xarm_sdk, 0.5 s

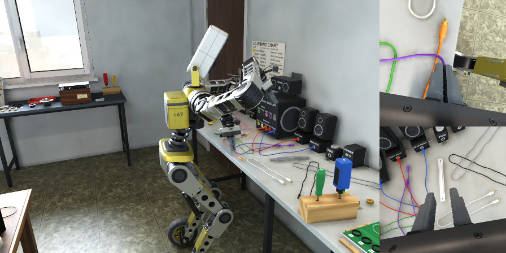R 373 -219 339, 57 0 -82, 0 -100 0, 23. L 229 -54 37, 6 -47 -88, -99 -12 0, 2. Base. Camera -253 -1503 698, 16 93 -33, 98 -18 -4
right.set_servo_cartesian([372.6, -219.3, 338.8, -179.7, -34.9, -0.1])
right.set_gripper_position(178)
left.set_servo_cartesian([229.4, -54.3, 36.9, -180.0, -28.3, -83.2])
left.set_gripper_position(17)
base.move(0.0, 0.0, 0.0)

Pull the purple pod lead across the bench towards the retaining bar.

right.set_servo_cartesian([372.6, -219.1, 338.5, -179.7, -34.9, -0.1])
left.set_servo_cartesian([229.0, -54.1, 30.6, -179.8, -27.8, -83.2])
left.set_gripper_position(0)
